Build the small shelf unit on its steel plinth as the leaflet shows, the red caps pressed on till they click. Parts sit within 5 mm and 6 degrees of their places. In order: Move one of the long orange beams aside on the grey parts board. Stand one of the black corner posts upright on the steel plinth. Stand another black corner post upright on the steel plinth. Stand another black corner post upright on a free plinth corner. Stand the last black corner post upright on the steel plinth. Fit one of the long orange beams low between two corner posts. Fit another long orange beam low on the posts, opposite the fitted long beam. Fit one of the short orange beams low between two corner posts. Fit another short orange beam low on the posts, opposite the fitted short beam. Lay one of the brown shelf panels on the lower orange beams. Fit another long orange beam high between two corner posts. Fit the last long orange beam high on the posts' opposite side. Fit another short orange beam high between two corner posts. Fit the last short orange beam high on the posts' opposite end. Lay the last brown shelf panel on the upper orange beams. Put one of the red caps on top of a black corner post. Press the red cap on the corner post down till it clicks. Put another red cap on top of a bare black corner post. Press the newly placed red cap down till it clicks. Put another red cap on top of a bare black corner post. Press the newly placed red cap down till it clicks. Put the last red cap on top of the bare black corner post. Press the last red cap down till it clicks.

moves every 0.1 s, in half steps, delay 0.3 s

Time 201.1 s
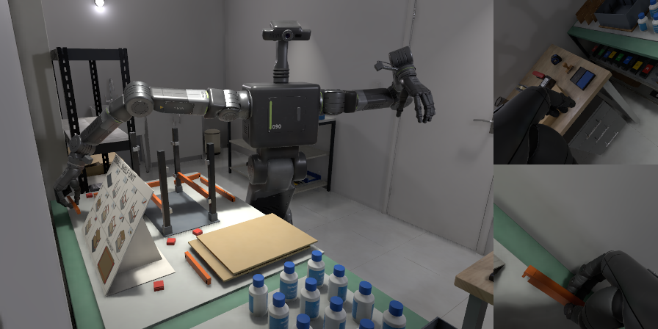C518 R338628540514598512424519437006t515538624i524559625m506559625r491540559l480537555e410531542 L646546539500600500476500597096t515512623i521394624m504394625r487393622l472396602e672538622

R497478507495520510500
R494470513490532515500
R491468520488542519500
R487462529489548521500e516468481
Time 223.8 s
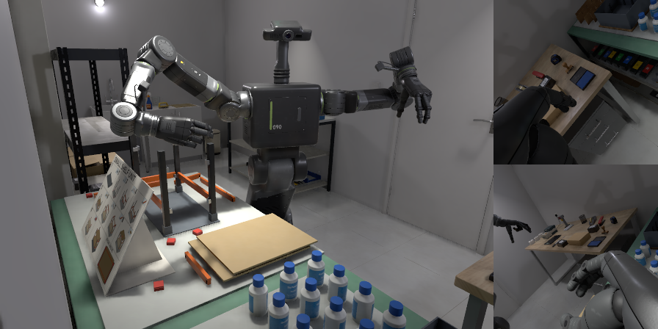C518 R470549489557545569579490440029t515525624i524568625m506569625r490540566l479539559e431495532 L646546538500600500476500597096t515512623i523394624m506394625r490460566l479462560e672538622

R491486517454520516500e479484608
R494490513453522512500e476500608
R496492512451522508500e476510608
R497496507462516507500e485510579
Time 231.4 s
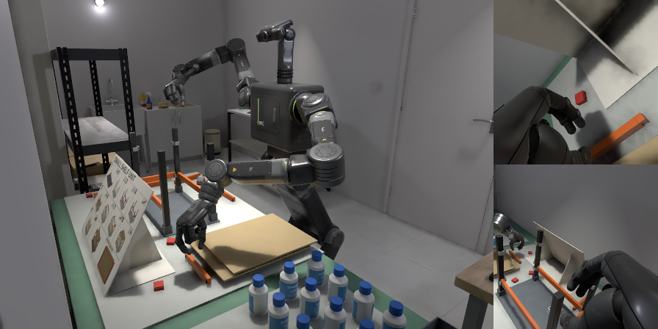C518 R427545631528584453454469417029t515525624i524568625m506569625r490540566l479539559e491488695 L465626457512598482584500554024t515473624i524434626m506434625r490460566l479461559e556566462

L501530502
L502520499
L502516499501500502500
L502514499
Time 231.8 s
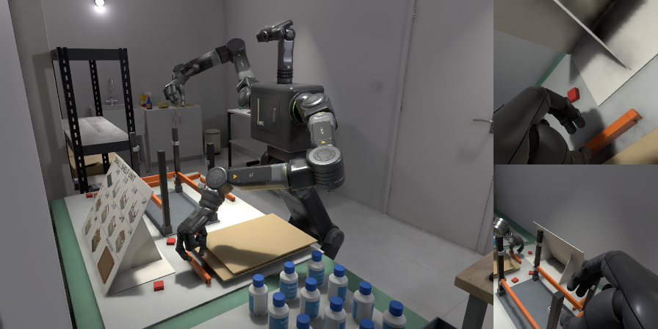C518 R427545631527584453454469417029t515525624i524568625m506569625r490540566l479539559e491488695 L465632457511598482584500554024t515473624i524434626m506434625r490460566l479461559e556569463

L502514499
L500514500
L500516500
L500516500
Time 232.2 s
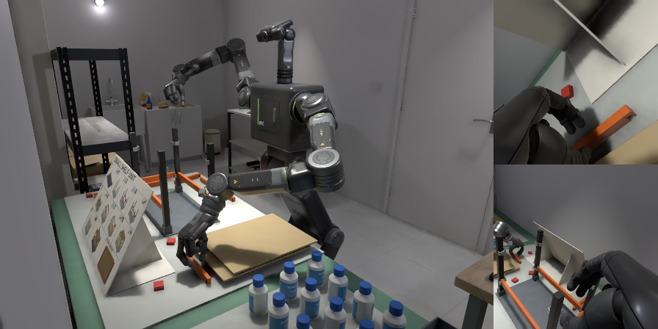C518 R427545631527584453454469417029t515525624i524568625m506569625r490540566l479539559e491488695 L465636457511598483584500554024t515473624i524434626m506434625r490460566l479461559e556570463

hold
hold
hold
Lt500497500i500503500m500502500
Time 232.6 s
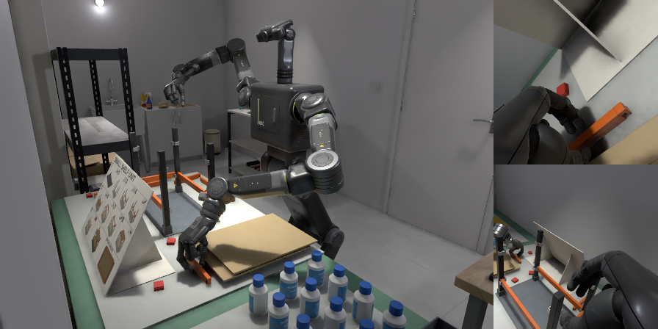C518 R427545631527584453454469417029t515525624i524568625m506569625r490540566l479539559e491488695 L465639458511598483584500554024t515473624i524434626m506434625r490460566l479461559e556572464

L502500499t500495500i500505500m500504500
Li500506500m500504500
Lt500496500i500506500m500504500
L499500498t500496500i500506500m500504500
Lt500496500i500506500m500504500
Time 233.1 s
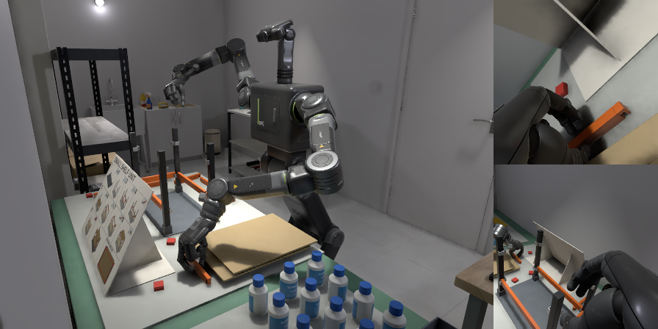C518 R427545631527584453454469417029t515525624i524568625m506569625r490540566l479539559e491488695 L465640458511598483584500554018t515469624i524437626m506437625r490460566l479461559e556572464

Lt500496500i500506500m500504500
Lt500501500i500501499m500504500
Lm500505500
Lm500505500
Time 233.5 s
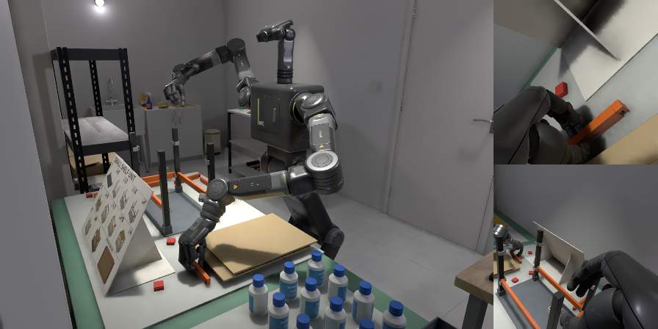C518 R427545631527584453454469417029t515525624i524568625m506569625r490540566l479539559e491488695 L465640457511598483584500554009t515466625i524443626m506441625r490460566l479461559e556572464

Lt500492498i499505499m500501499r500500499
Lt501483495i498508498m500503497r500500497l500500498
Lt502477492i498511497m500506496l501500497
Lt502478492i498511496m499508496r500500497
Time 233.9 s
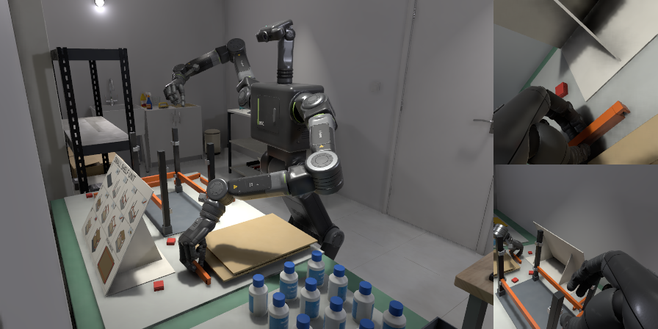C518 R427545631527584453454469417029t515525624i524568625m506569625r490540566l479539559e491488695 L465640457511598483584500554009t515469625i524444625m506445626r490460566l479461559e556572464

Li498512496r500500497l501499498
Lr500500497l501500498
L502498499r500500497l500500498
Li497512495r500500497l500500498
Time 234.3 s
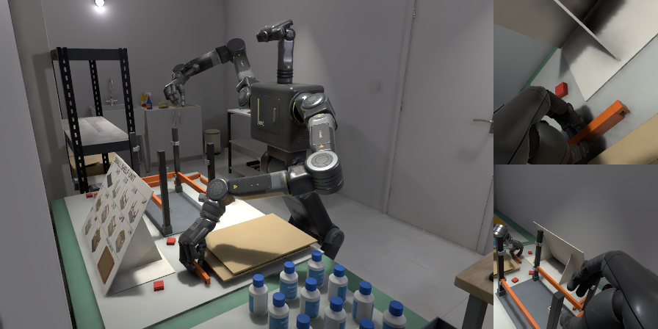C518 R427545631527584453454469417029t515525624i524568625m506569625r490540566l479539559e491488695 L465640457511598483584500554006t515465624i524445626m506444625r490460563l479461557e556572464

hold
Lt503479492r500499497l500499498
hold
hold
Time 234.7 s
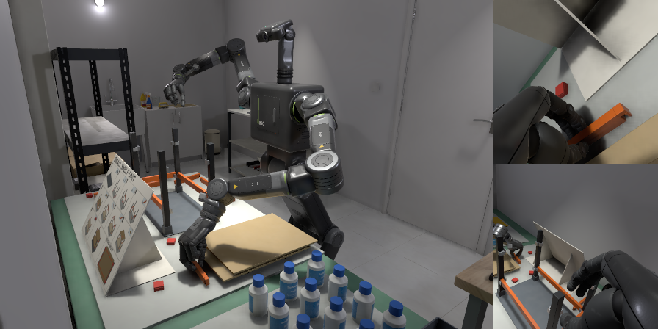C518 R427545631528584453454469417029t515525624i524568625m506569625r490540566l479539559e491488695 L465640457511598483584500554006t514465624i525446626m505444625r490460559l479460554e556572464

Li497509496l501502501
Lm500509495
hold
Ll501501501
Lt504480493
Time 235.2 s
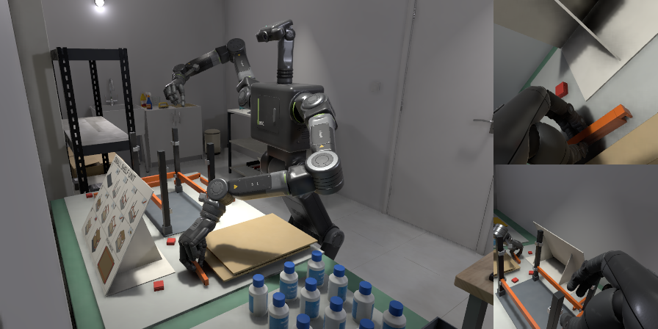C518 R427545631527584453454469417029t515525624i524568625m506569625r490540566l479539559e491488695 L465640457511598483584500554006t514465624i525446626m505444625r490459557l479460552e556572464

hold
hold
hold
hold
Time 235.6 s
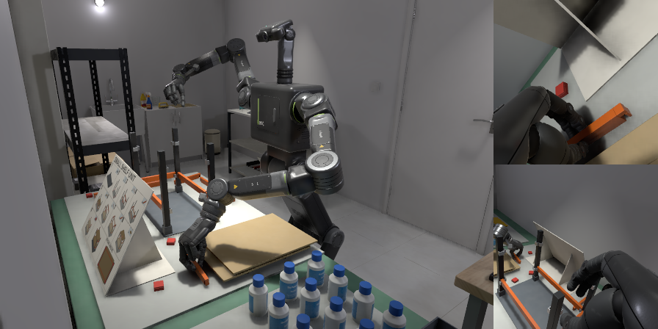C518 R427545631527584453454469417029t515525624i524568625m506569625r490540566l479539559e491488695 L465640457511598483584500554006t515465624i524445626m506444625r490459557l479462554e556572464

L500492500
L500482500
L500466500e500480493
L502456499
L502448499
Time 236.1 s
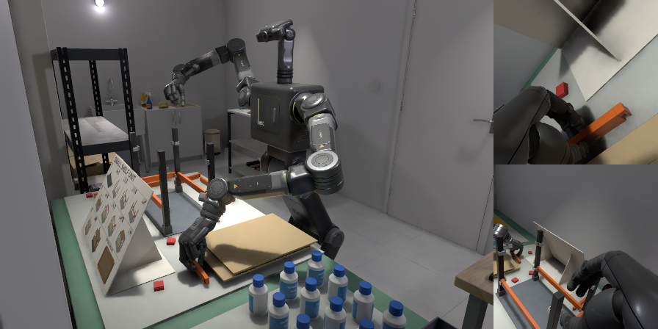C518 R427545631528584453454469417029t515525624i524568625m506569625r490540566l479539559e491488695 L465639458511598483584500554006t515465624i524445626m506444625r490459557l479462554e556572464

L502448499
L500466500
hold
L500498500
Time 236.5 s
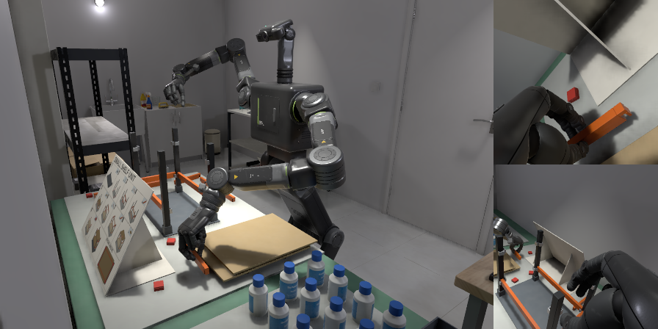C518 R427545631528584453454469417029t515525624i524568625m506569625r490540566l479539559e491487695 L465630457511598483584500554006t515465624i524445626m506444625r490459557l479462554e557568462

hold
hold
L496488509501512497500
L493478523501526497500
L489474539503538498500
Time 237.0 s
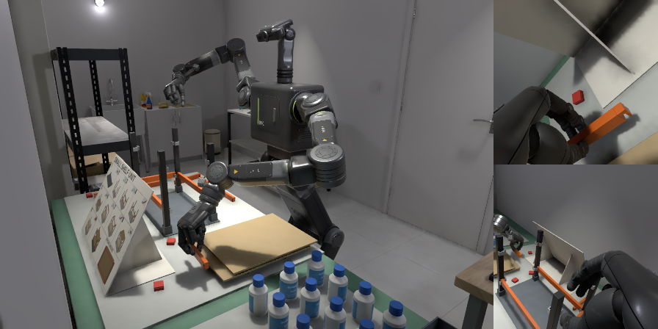C518 R427545631528584453454469417029t515525624i524568625m506569625r490540566l479539559e491488695 L465627458511598483584500554006t515465624i524445626m506444625r490459557l479462554e557566462

L490476553504548500500
L488478566504554500500
L490478569505554501500
L489478572505554501500
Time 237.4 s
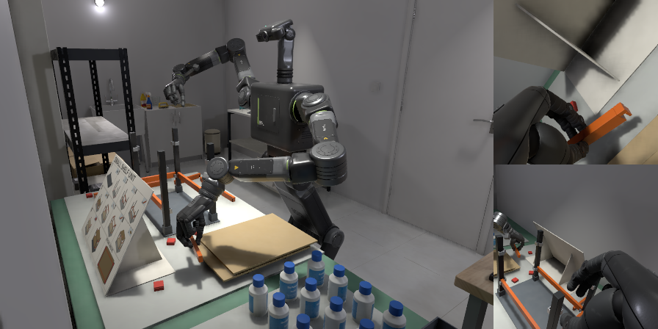C518 R427545631528584453454469417029t515525624i524568625m506569625r490540566l479539559e491487695 L463624463509598482593498536006t515465624i524445626m506444625r490459557l479462554e558565461

L491478571505554501500e497482495
L493478574507556503500
L495476573505556504500
L496476575505556504500
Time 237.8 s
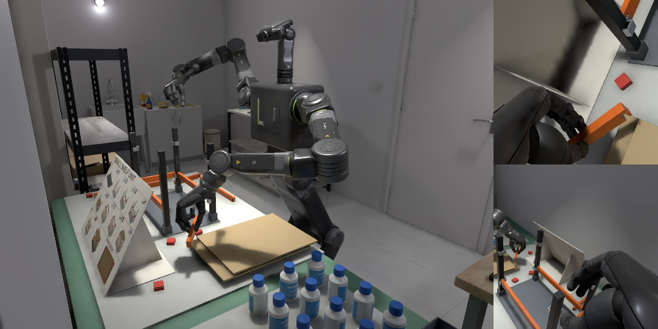C518 R427545631527584453454469417029t515525624i524568625m506569625r490540566l479539559e491487695 L461620478501599483600498498006t515465624i524445626m506444625r490459557l479462554e558563460

L495476578505556504500
L495478578503554505500
L495480578503554505500
L497484572500552504500
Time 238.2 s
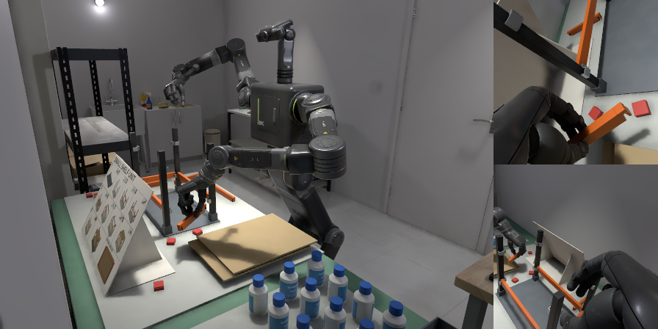C518 R427545631527584453454469417029t515525624i524568625m506569625r490540566l479539559e491488695 L459615493493599487592501460006t515465624i524445626m506444625r490459557l479462554e556560460

L495490566500548504500
L496498551499538503500
L496506540499530503500
L496512528498522504500e478504506
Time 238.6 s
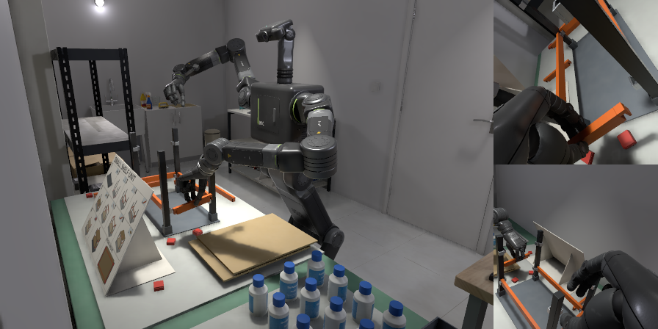C518 R427545631527584453454469417029t515525624i524568625m506569625r490540566l479539559e491488695 L458612509486599492571504429006t515465624i524445626m506444625r490459557l479462554e551560461

L497516518498514504500
L498512508
hold
hold
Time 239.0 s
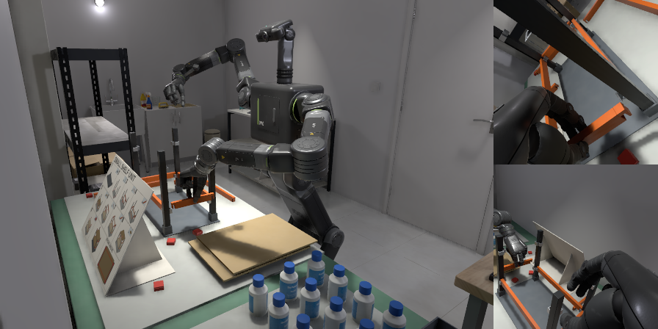C518 R427545631528584453454469417029t515525624i524568625m506569625r490540566l479539559e491488695 L457613517482598493555504417006t515465624i524445626m506444625r490459557l479462554e545561462

hold
hold
hold
L503498498
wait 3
L498498504500506500500
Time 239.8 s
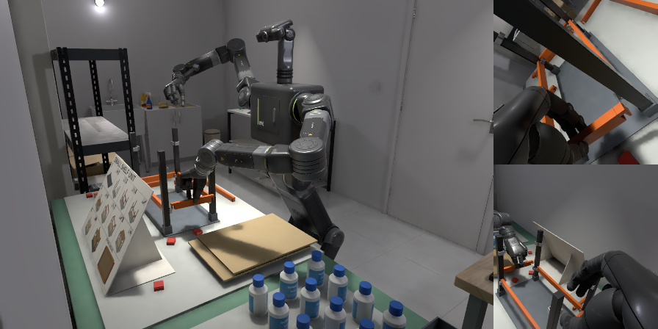C518 R427545631528584453454469417029t515525624i524568625m506569625r490540566l479539559e491488695 L456615518481598493554505416006t515465624i524445626m506444625r490459557l479462554e544562463

L495498510500510500500
L493496516500512500500
L492496514498510501500
L491496508498508501500
L489498504
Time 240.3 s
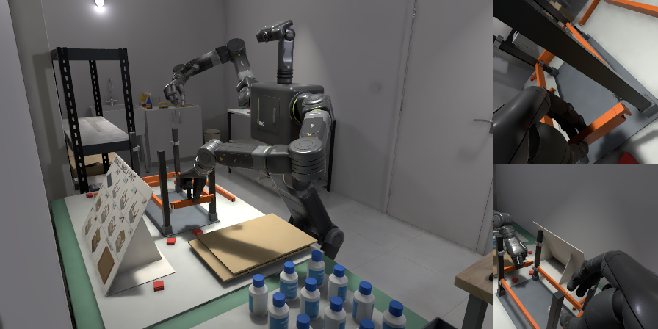C518 R427545631527584453454469417029t515525624i524568625m506569625r490540566l479539559e491488695 L456614519481598494551504414006t515465624i524445626m506444625r490459557l479462554e543562463

L490498503500496500500
L494498506500488500500
L497498507500484500500
L498500508500484500500
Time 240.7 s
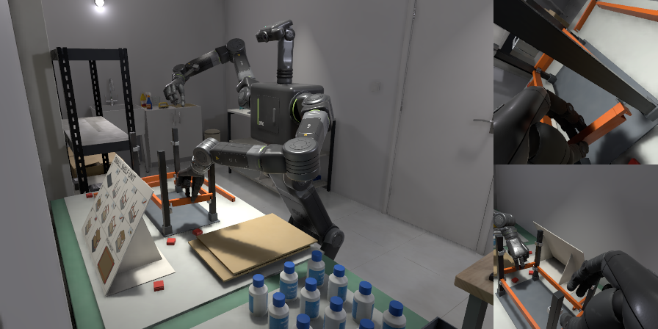C518 R427545631528584453454469417029t515525624i524568625m506569625r490540566l479539559e491488695 L454614521481598494546504411006t515465624i524445626m506444625r490459557l479462554e540563464

L498504508500488500500
L500510507500492500500
hold
hold
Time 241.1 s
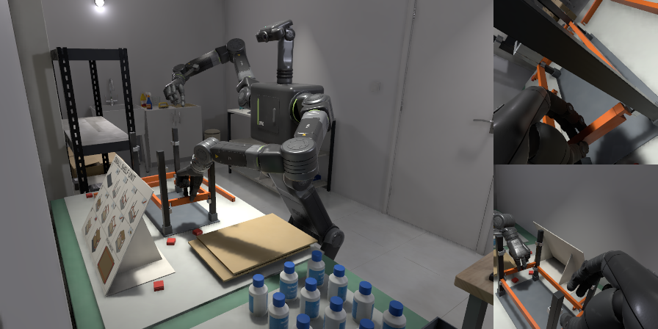C518 R427545631528584453454469417029t515525624i524568625m506569625r490540566l479539559e491488695 L453614522482598492554504416006t515465624i524445626m506444625r490459557l479462554e539563465

hold
L502502499503500501500
L502504499
L501508497
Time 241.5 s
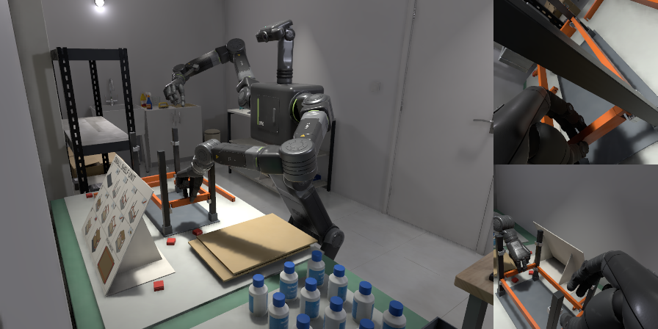C518 R427545631528584453454469417029t515525624i524568625m506569625r490540566l479539559e491488695 L452616524482598492557503418006t515465624i524445626m506444625r490459557l479462554e538563465

L501508497
L502510499
L502510499
L502512499
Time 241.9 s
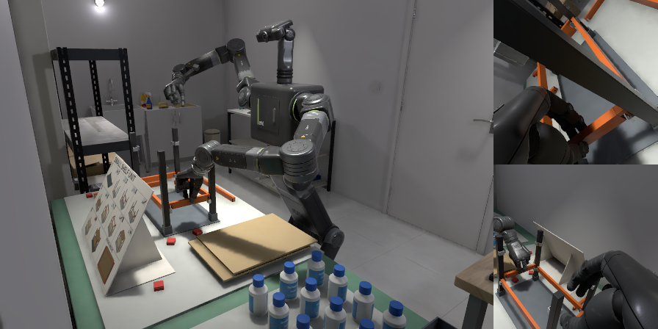C518 R427545631528584453454469417029t515525624i524568625m506569625r490540566l479539559e491488695 L452617524482598493557504418006t515465624i524445626m506444625r490459557l479462554e538564465

L501510497
hold
hold
hold
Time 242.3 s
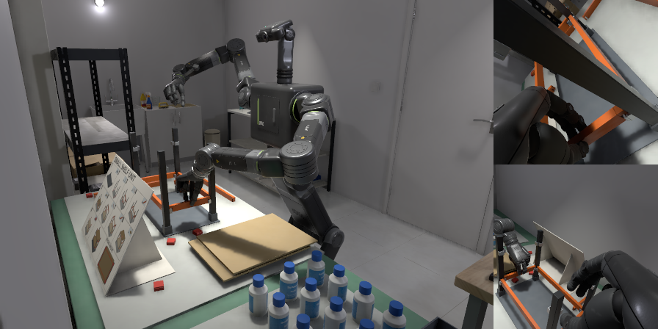C518 R427545631528584453454469417029t515525624i524568625m506569625r490540566l479539559e491488695 L452620524482598493557504418006t515465624i524445626m506444625r490459557l479462554e539565466

Lt502485495i498508497m500507497l500500501
L503498498t501495499i499503499m500502499l500500501
L504486500t500501500i500499500m500499500l501500500
L506474499t500501500i500499500l500500499
L507464500t500501500i500498500m500498500
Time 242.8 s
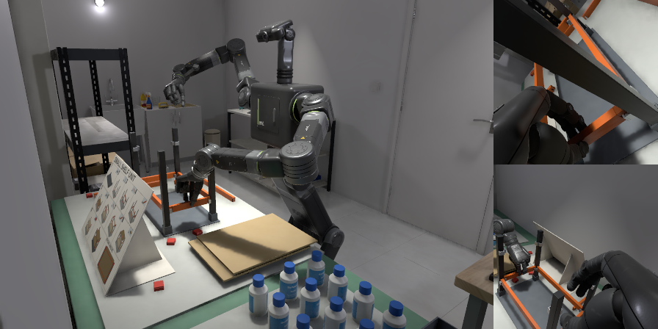C518 R427545631528584453454469417029t515525624i524568625m506569625r490540566l479539559e491488695 L452620524482598493557505418006t515465624i524445626m507444625r490459557l479462554e539566466

L508464502t500502500i500498500m500498500e500476493
L507468503t500505500i500493500m500494500r500500502l501500501
L504476500t500509500i500488500m500490500l500500503
L503486498t500506499r500499505
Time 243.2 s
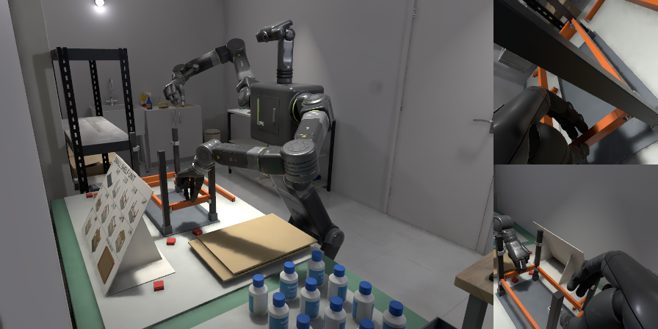C518 R427545631528584453454469417029t515525624i524568625m506569625r490540566l479539559e491488695 L453615524482598493557505418010t515468625i525443626m506442625r490459557l479462553e539564465

Lr500501504l500500502
L502498499t500501500i499499500r500500502l501500502
Lr499500502
Lr499500502
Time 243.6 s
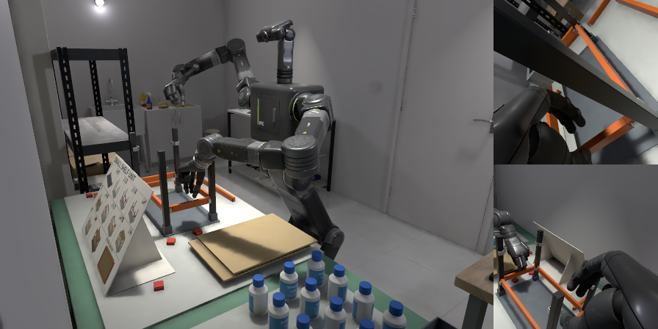C518 R427545631528584453454469417029t515525624i524568625m506569625r490540566l479539559e491488695 L454611524482598493557504418028t515475624i524432626m506432625r491459561l478462556e539561464

Lt500501500i500498500m500499500l500500501
Lt500508502i500489502m500494502r500502505l500500502
Lt500521502i499477502m499482503r500499527l502504512
Lt501530499i498469499m498476502r498473552l499491539
Lt501528496i497477497m498474499r496442551l494459548
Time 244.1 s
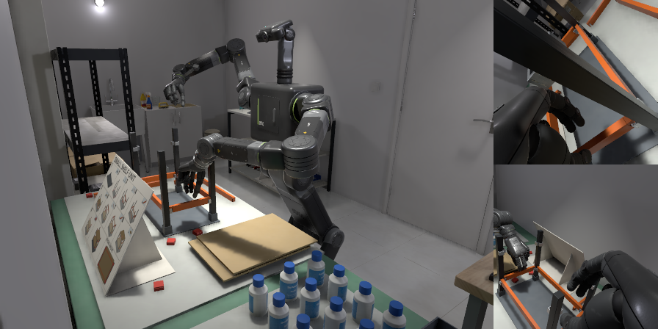C518 R427545631528584453454469417029t515525624i524568625m506569625r490540566l479539559e491488695 L454611524482598493557504418029t514476624i524431626m506432625r490460564l479462558e539561464

Li498486496m498479497r497441530l489436531
Lt500508498r500464507l493449508
Lr501484498l499474495
Lm500498500r501491498l501489495
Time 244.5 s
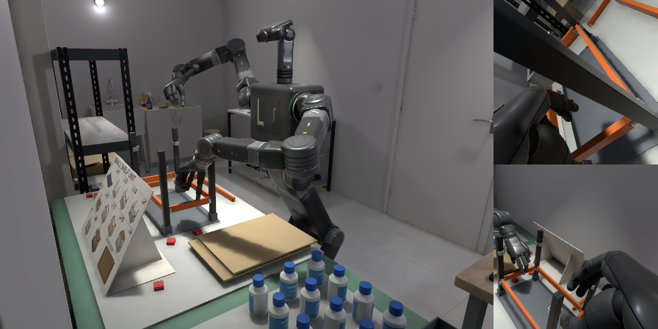C518 R427545631528584453454469417029t515525624i524568625m506569625r490540566l479539559e491488695 L454611524482598493557504418086t515504625i522400626m505407628r488437616l478453598e539561464

Ri500501500 Ll501493496
Rt500496501i500506502m500502501r500500501
Rt500485502i500517503m500512502r500498512l501499504
Rt500473501i498529501m499523503r498511540l501501526 Lr500499500
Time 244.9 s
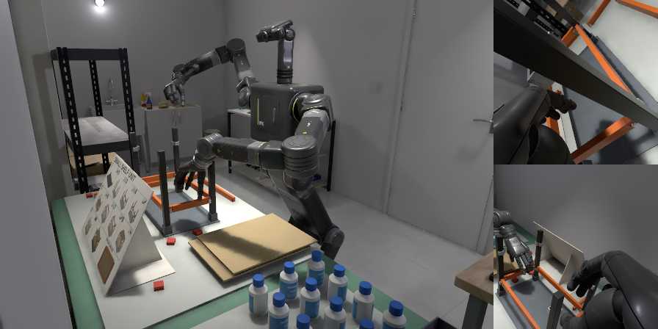C518 R427545631528584453454469417029t515525624i524568625m506569625r490540566l479539559e491488695 L454611524482598493557504418096t515512623i521399626m504394625r487397622l472400605e539561464

Rt501469498i497528497m498526501r496545554l497524546
Rt501477497i498519496m498526498r497561541l492558540
Rr499550515l492559518
Ri500506498r501526500l496541496
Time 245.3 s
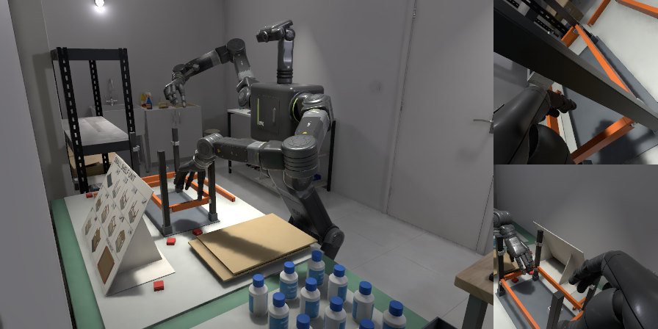C518 R427545631528584453454469417058t514511626i523586628m506581627r490538582l480537567e491488695 L454611524482598493557504418096t515512623i521399626m504394625r488394622l472398604e539561464

Rr500513498l500515494
Rr500507499l500507496
hold
Rl500502499
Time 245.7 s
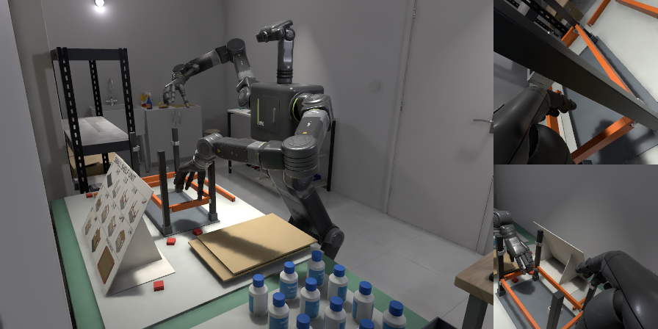C518 R427545631528584453454469417096t515488623i521604625m504606626r487600623l471597606e491488695 L454611524482598493557504418096t515512623i521399626m504394625r488393622l472398603e539561464

hold
hold
L497460490502502503500
L491422485505504504500
L491398485505504504500
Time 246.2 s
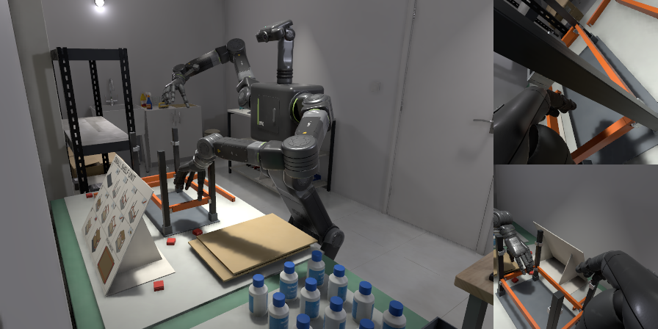C518 R427545631528584453454469417096t516488623i521604625m504606625r487607622l472605602e491488695 L454611524482598493557504418096t515512623i521399626m504394625r488393622l472398603e539561464

L493400492505502501500
L498398501504502500500
L503400505503500498500
L507400508501500497500e486450499
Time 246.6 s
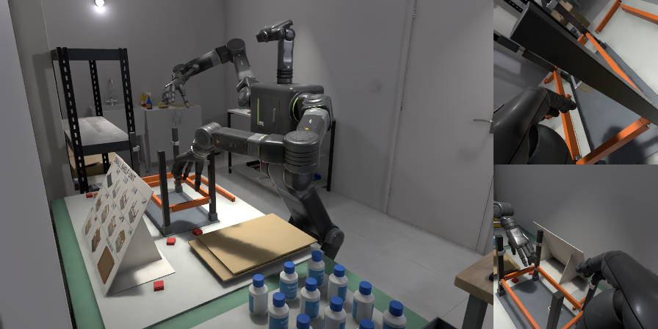C518 R427545631528584453454469417096t516488623i521604625m504606625r487607622l472605602e491488695 L452599522480598495556507417096t515512623i521399626m504394625r488393622l472397603e539556463

L509400507500498496500e488444500
Re498494501 L510402505495496496500e484440505
L509408504492496498500
L505444501495496499500
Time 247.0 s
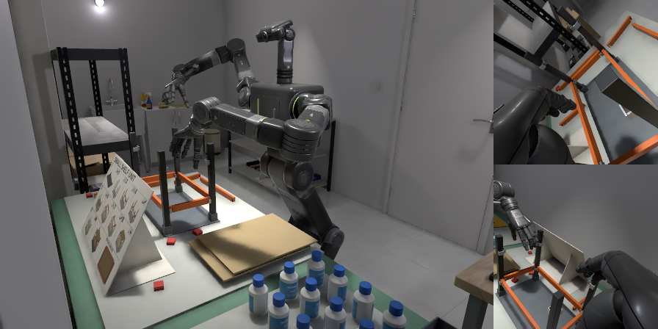C518 R427545631528584453454469417096t516488623i521604625m504606625r487607622l472605602e491488695 L452578523480598497555509417096t515512623i521399626m504394625r488393622l472397603e537548462

hold
hold
hold
hold
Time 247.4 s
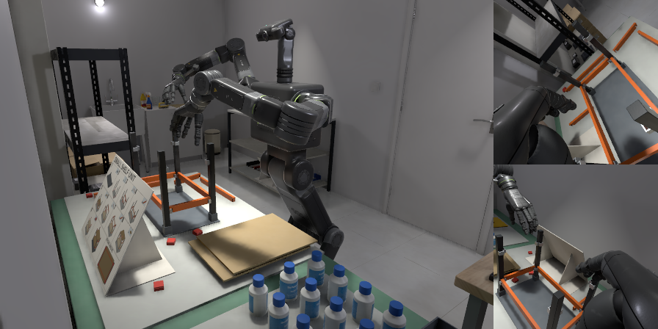C518 R427545631528584453454469417096t516488623i521604625m504606625r487607622l472605602e491487695 L454562524482598493557505418096t515512623i521398626m504394625r488393622l472397603e534537463

hold
L502498499
B497505500
B492516502
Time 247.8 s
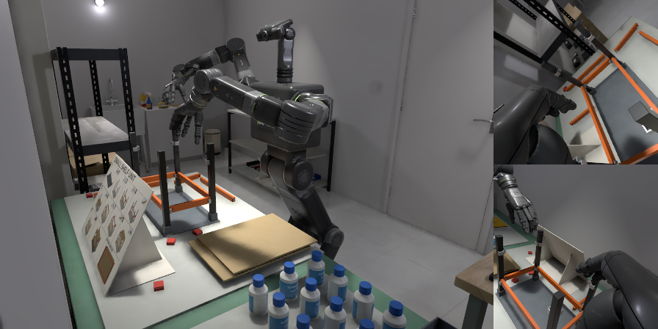C518 R427545631528584453454469417096t516488623i521604625m504606625r487607622l472605602e491487695 L454561524482598493558505419096t515512623i521398626m504394625r488393622l472397603e534537463

B486530504
B480543506
B475551507
B472556508
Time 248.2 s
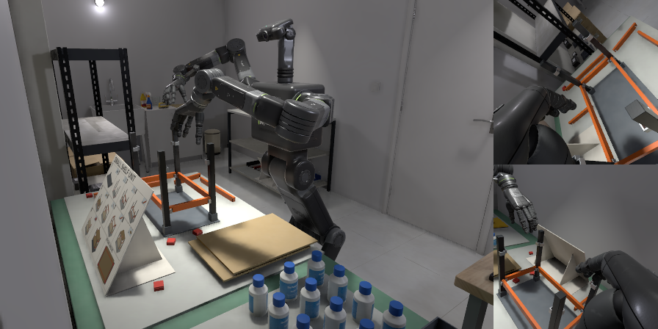C518 R428546630528584453454469417096t516488623i521604625m504606625r487607622l472605602e493487694 L455561524483598493558504419096t515512623i521398625m504394625r488393622l472397603e537537462

B473555507
B475551507
B479543506
B485532505
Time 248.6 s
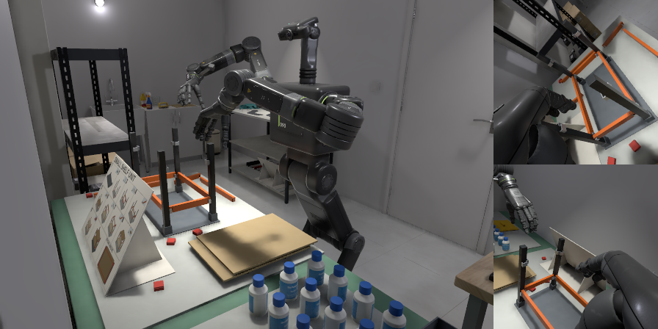C518 R451545612528584454456469416096t516488623i521604625m504606625r487607622l472605602e510486681 L480561506482598493560505420096t515512623i521398625m504394625r488393622l472397603e559537449

B491518502
hold
hold
hold
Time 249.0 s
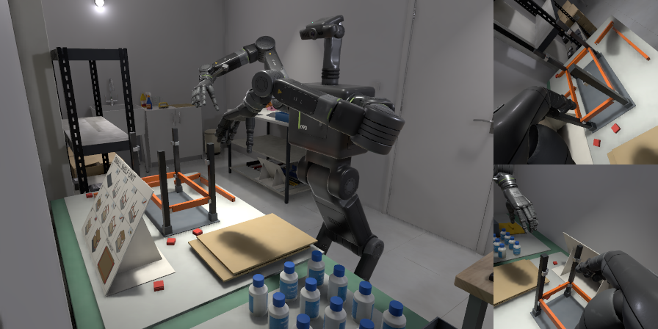C518 R466545601529584454458469415096t516488623i521604625m504606625r487607622l472605602e525487669 L497560496482598493561505421096t515512623i521398625m504394625r488393622l472397603e577537439

hold
hold
hold
hold
